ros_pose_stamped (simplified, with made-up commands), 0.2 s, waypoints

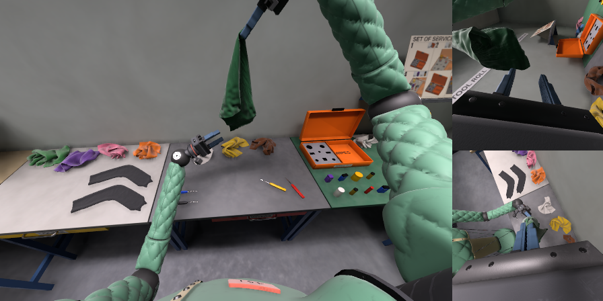R 685 -113 1520, 12 56 -82, 98 -22 0, 2. L 705 -24 1128, 29 -90 34, 23 -28 -93, 49. Base. Head -5 44. Camera 145 -10 1581, 71 -6 -70, -9 -100 0
right_pose: {position: {x: 0.6848, y: -0.1127, z: 1.5199}, orientation: {x: -0.743, y: -0.597, z: -0.235, w: 0.188}}
right_gripper: {position: 0.0018}
left_pose: {position: {x: 0.7054, y: -0.0245, z: 1.1285}, orientation: {x: -0.050, y: 0.573, z: -0.798, w: 0.179}}
left_gripper: {position: 0.0488}
base: {forward: 0.0000, left: 0.0000, turn_left: 0.000}
head: {pan: -0.088, tilt: 0.767}

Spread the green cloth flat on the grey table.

right_pose: {position: {x: 0.6847, y: -0.1126, z: 1.5202}, orientation: {x: -0.743, y: -0.598, z: -0.234, w: 0.188}}
right_gripper: {position: 0.0037}
left_pose: {position: {x: 0.7055, y: -0.0248, z: 1.1284}, orientation: {x: -0.050, y: 0.573, z: -0.798, w: 0.179}}
